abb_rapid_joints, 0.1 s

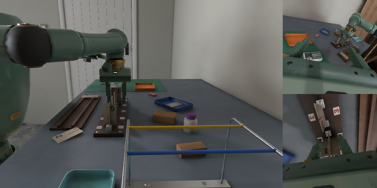R joints 100 7 -86 74 -132 113 116, 564 6 35, 0 1 -100, -100 -8 0, 45. L joints -47 50 63 133 -50 44 -69, 402 358 172, 75 -65 -11, -64 -76 16, 110. Torso joints 199. Camera 683 -652 237, -4 96 -26, 100 4 0
T_ROB_R: MoveAbsJ [100.5,6.6,-85.6,73.9,-131.9,112.6,115.6], vmax, fine, tool0;
T_ROB_R: g_MoveTo 45.0;
T_ROB_L: MoveAbsJ [-47.1,49.9,63.4,133.5,-50.0,44.0,-68.9], vmax, fine, tool0;
T_ROB_L: g_MoveTo 110.0;
Set_torso [199.3];

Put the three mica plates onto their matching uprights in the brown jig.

T_ROB_R: MoveAbsJ [100.5,6.6,-85.7,73.7,-131.8,112.7,115.5], vmax, fine, tool0;
T_ROB_R: g_MoveTo 0.1;
